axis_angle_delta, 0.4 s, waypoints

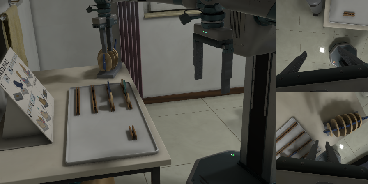R 522 -451 909, -1 -1 -100, -86 -50 1, 30. L 471 377 985, 0 0 -100, 0 -100 0, 128. Base. Camera 1045 1214 1353, -35 -86 -36, -92 39 -5

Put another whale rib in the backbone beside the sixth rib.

right position: 4.9 15.6 -3.4; rotation: 0.01 -0.03 -1.00 22.0
left position: 0.0 0.0 0.0; rotation: -0.79 0.60 -0.07 0.1
base: 0.0 0.0 0.0
